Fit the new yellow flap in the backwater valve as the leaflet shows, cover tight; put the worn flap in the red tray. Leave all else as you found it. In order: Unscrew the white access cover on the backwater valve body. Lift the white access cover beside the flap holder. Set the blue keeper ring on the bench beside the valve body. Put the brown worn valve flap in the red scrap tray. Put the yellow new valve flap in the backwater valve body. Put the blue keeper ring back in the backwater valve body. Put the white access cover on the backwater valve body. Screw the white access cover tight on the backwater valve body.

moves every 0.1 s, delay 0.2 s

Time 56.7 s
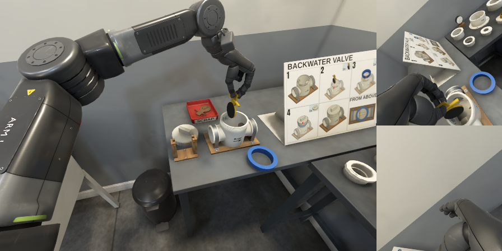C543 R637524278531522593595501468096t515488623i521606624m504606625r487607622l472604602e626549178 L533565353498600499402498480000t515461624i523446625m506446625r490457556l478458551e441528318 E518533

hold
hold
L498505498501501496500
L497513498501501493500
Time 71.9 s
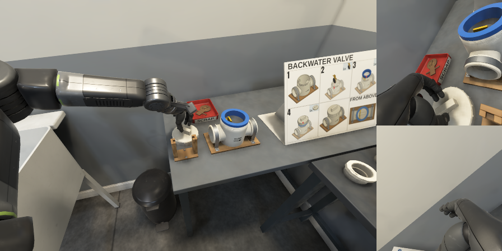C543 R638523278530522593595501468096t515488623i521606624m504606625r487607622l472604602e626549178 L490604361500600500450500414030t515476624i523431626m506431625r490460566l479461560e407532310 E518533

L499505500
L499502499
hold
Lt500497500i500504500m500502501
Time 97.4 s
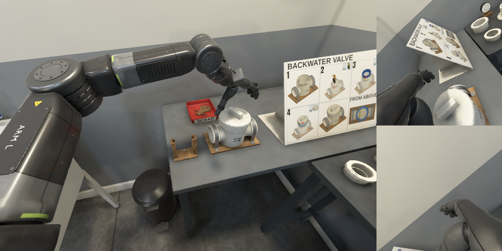C543 R637524278530522593595502468096t515488623i521606624m504606625r487607622l472604602e626549178 L536576355510599505411512455096t515531612i521376612m504376613r487376610l471380589e434536320 E518533

L492478493510494484500
L491479491511495484500
L489481490511495484500
L488483489511494484500
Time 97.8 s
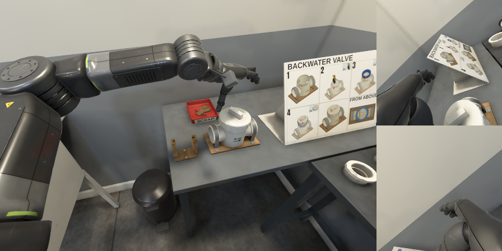C543 R637524278530522593595501468096t515488623i521606624m504606625r487607622l472604602e626549178 L535566354530593520420536452096t515530612i521376612m504376613r487376610l471380589e423535317 E518533

L486485487511494485500
L485486486512494485500
L483489484512495485500e480526495
L482491483513495485500e483529495
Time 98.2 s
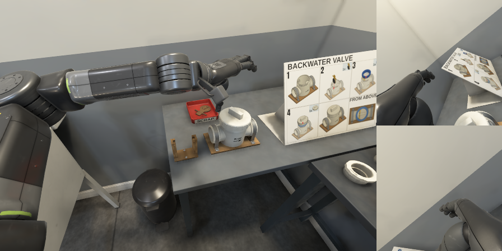C543 R638524278530522593595501468096t515488623i521606624m504606625r487607622l472604602e626549178 L531559350547581536434559453096t515530612i521376612m504376613r487375610l471380589e413542316 E518533

L483492484511495487500
L486494487509496490500
L491496492506497494500
hold
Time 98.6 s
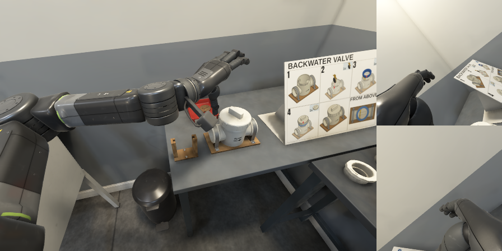C543 R637523278530522593595501469096t515488623i521606624m504606625r487607622l472604602e626549178 L525555344558563552451578460096t515530612i521376612m504376613r487375610l471380589e406552314 E518533

hold
L499499500
hold
hold
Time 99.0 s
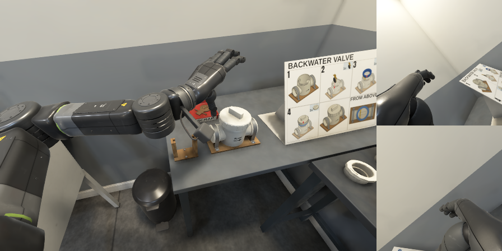C543 R637523278530522593595501468096t515488623i521606624m504606625r487607622l472604602e626549178 L523553342560557556456582463096t515530612i521376612m504376613r487375610l471380589e405556313 E518533

hold
hold
hold
hold
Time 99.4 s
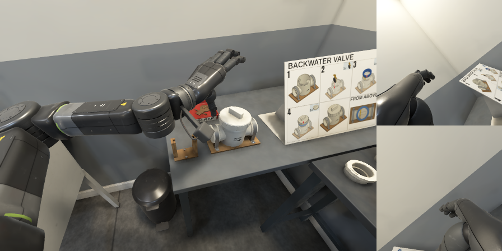C543 R637523278530522593595501468096t515488623i521606624m504606625r487607622l472604602e626549178 L523553342560557556456582463096t515530612i521376612m504376613r487375610l471380589e405556313 E518533

hold
hold
hold
hold
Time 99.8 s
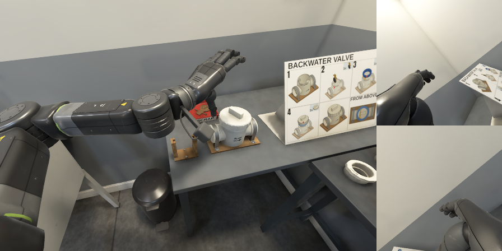C543 R637523278530522593595501468096t515488623i521606624m504606625r487607622l472604602e626549178 L523553342560557556456582463096t515530612i521376612m504376613r487375610l471380589e405556313 E518533

done
